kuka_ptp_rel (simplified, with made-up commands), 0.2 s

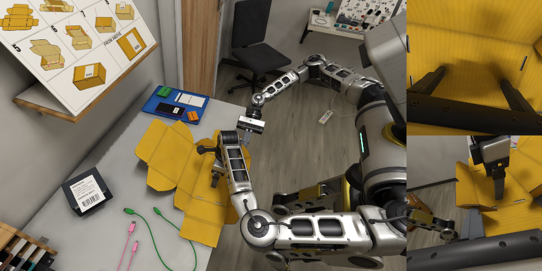R joints 77 54 -103 100 -31 38 -90, 418 -78 58, -2 88 -47, 100 3 0, 0. L joints 70 19 -79 84 -112 90 -117, 484 57 15, 6 0 -100, 2 -100 0, 110. Torso joints 383. Base. Camera 410 526 770, 20 -63 -75, -94 -35 5

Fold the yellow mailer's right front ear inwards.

R: PTP_REL {A1 0.40, A2 -2.52, A3 -1.31, A4 2.88, A5 -1.91, A6 -5.08, A7 3.13}
L: PTP_REL {A1 -0.01, A2 -0.01, A3 0.00, A4 -0.06, A5 0.01, A6 -0.02, A7 -0.04}
L: GRIP(110.0)
